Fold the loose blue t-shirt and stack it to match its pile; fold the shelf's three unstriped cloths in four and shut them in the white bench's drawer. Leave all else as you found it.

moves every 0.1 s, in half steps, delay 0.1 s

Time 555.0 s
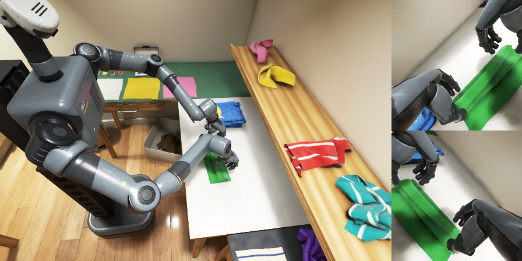C551 R539705367479598492590522537040t517518623i526575625m506576624r485575621e461642299 L531704410478597500403478499040t517482624i526425625m506425625r485425621e448631466

R497472496503500492500 L494472503499500492500e495484522
R496482498502500496500 L496482501
L500494500500500498500
hold
R502502498500500500500 L500500500
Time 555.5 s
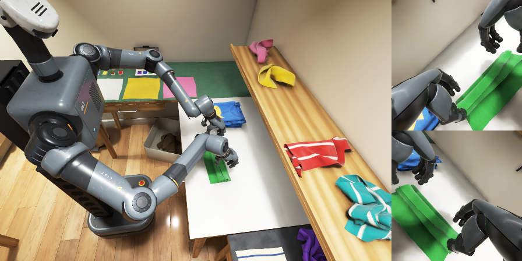C551 R538700367484599494591517538040t517518623i526575625m506576624r485575621e459642296 L530700410483598500402483499040t517482624i526425625m506425625r485425621e447628469

R498500498t500497500i500503500m500502500r500503500 L498500502t500502500i500498500m500498500r500498500
R487502492500502498500t500492500i501508500m500508500r499509500 L486502502t500507500i501493500m500492500r499492500
R475504487500504498500t500491500i501508500 L473504505500500498500t500509500i501491500m500491500r499491500
R468506482500504498500 L463506507t500507500
R464508479500504498500t500497500 L459510507500500498500
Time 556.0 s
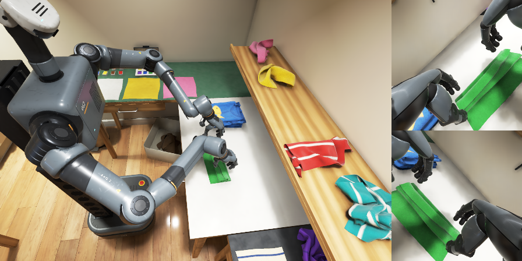C551 R535701364485599494592516536054t517511623i527582625m506583624r484583621e456643292 L526700411484599500401484499054t517488624i527418625m506417625r484417621e444629473

R464512479500504498500 L459514509
R465516477500506498500 L459518509498500498500
R467520478500506498500 L461520507499500496500
R468524480502506496500 L463522507
R472526480502508496500e475506477 L467524508500500498500
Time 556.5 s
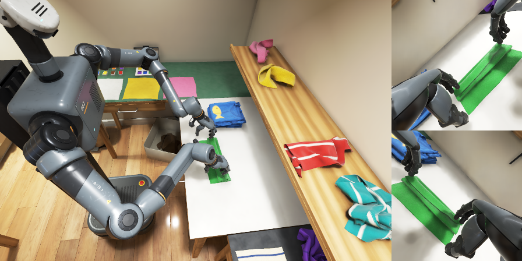C551 R526705358488599496594513531057t517509623i527583625m506583624r484584621e448646283 L515705413487599500401487498058t517490624i527416625m506416625r484416621e437632480

R476528485500508498500 L471526504501500496500
R481528488500506498500 L477528505501498496500
R487528490501506496500 L483528506501498496500e491510505
R493528495501506496500 L490528503
R496528499500504498500 L496526499498500498500
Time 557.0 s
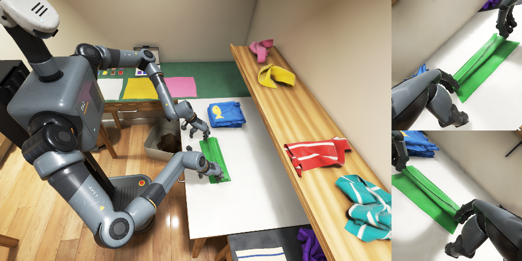C551 R521713355491600497596509525057t517509623i527583625m506583624r484584621e443649281 L509712414490600500401490497058t517490624i527416625m506416625r484416621e434636482

R500530498 L498528500
R502530498 L500530502
R504526501 L504526501
R506522501 L506522501
R504514501 L504514501
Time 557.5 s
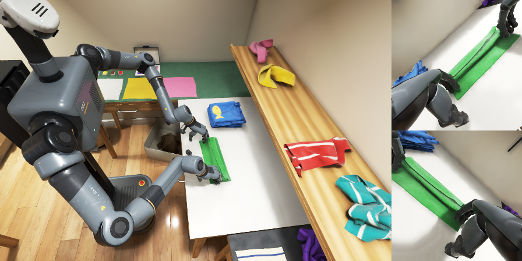C551 R521720355491600498597509524057t517509623i527583625m506583624r484584621e443652283 L509720414491600500400491498058t517490624i527416625m506416625r484416621e433640480

hold
hold
Rm500501501
hold
R500502500500502500500
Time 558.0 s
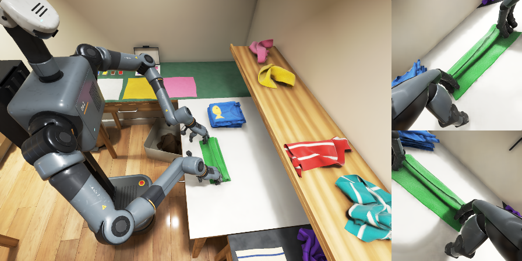C551 R521722355491600498597509524058t517509623i527583625m506584625r484584621e443653283 L509721414491600500400491497058t517490624i527416625m506416625r484416621e433640480

R500502500502502498500 L500502500500500498500
hold
hold
R500502500
L500502500
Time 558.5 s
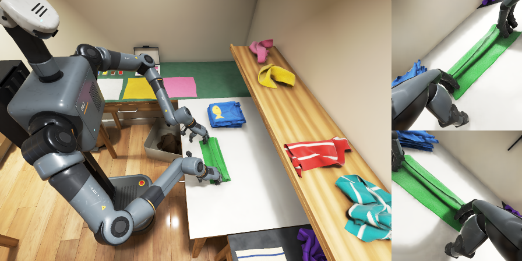C551 R521722355492600499597508523058t517509623i527583625m506585625r484584621e442653283 L509721414492600500400492497058t517490624i527416625m506416625r484416621e433641480

Rm500500499
R500502500
hold
Rm500499500
hold
Li500501499
Ri500501500
R496500499 L496502499
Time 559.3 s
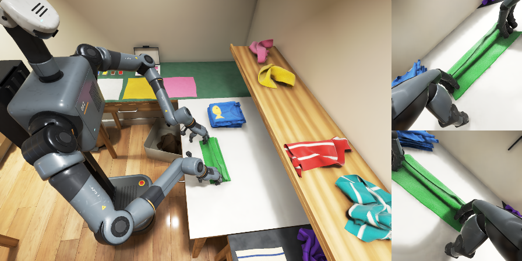C551 R521722355492600499597508523057t517509623i527583625m506584624r484584621e442653283 L509721414492600500400492497058t517491624i527417624m506416625r484416621e433641480

R490502499 L490502499
R484502498 L484502498i500499501
R478500497 L480502497
R476502497498500502500m500500501 L476502499
R476502497 L474502499i500501500
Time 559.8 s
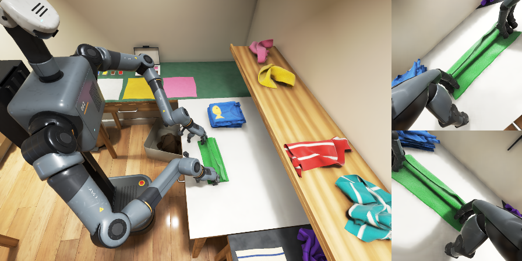C551 R517722354492600498597508523058t517509623i527585625m506584624r484584621e440654281 L505722414492600500400492497059t517491624i527415625m506415625r484416621e431641481

R474502497 L474502497m500501500
R470502496i500499500 L474504497
R468504496 L470504496502500500500i500501500
R466504496500500500500 L464504495502500496500
R464504495501500496500 L462504495501500492500
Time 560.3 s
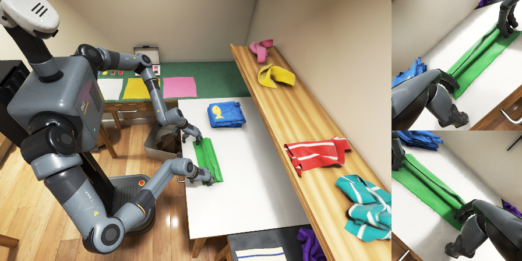C551 R509722353493600498597508523058t517509623i527584625m506585625r484584621e435654278 L497722413494600501400494497058t517491624i527415625m506416624r484416621e427643484

R458504495503500492500 L460504497499500490500i500502500
R456506494503500492500m500499499 L462506497499500490500
R458506495501500492500 L470506496500500488500
R466506496501500490500 L480506495500500486500
R478506497504500488500m500499500 L488506498502500486500
